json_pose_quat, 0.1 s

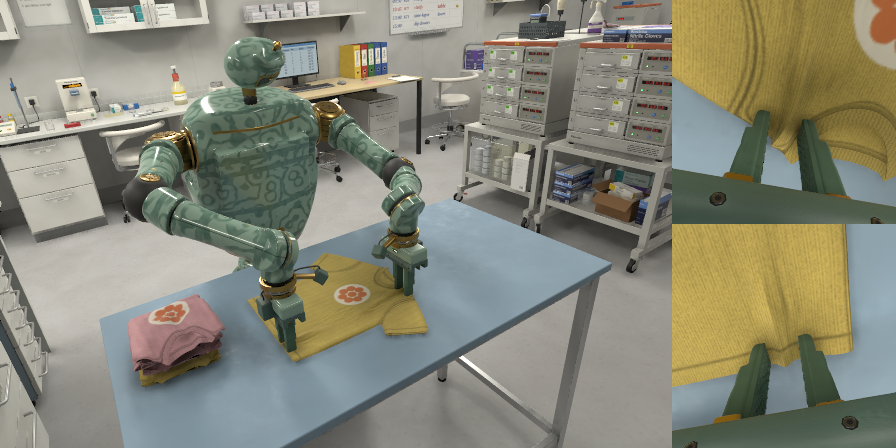R 625 -187 15, 1 0 -100, 100 -1 1, 25. L 619 122 14, 0 0 -100, -100 0 0, 25. Base. Camera 1301 -434 606, -79 45 -43, 52 85 -7
{"right": {"position": [0.625, -0.187, 0.015], "rotation": [0.003, 0.709, 0.705, 0.001], "gripper": 0.025}, "left": {"position": [0.619, 0.122, 0.014], "rotation": [0.000, -0.708, 0.706, 0.000], "gripper": 0.025}, "base": [0.000, 0.000, 0.000]}

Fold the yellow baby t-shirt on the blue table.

{"right": {"position": [0.623, -0.188, 0.011], "rotation": [0.002, 0.709, 0.705, 0.001], "gripper": 0.023}, "left": {"position": [0.617, 0.122, 0.011], "rotation": [0.001, -0.707, 0.707, 0.001], "gripper": 0.022}}
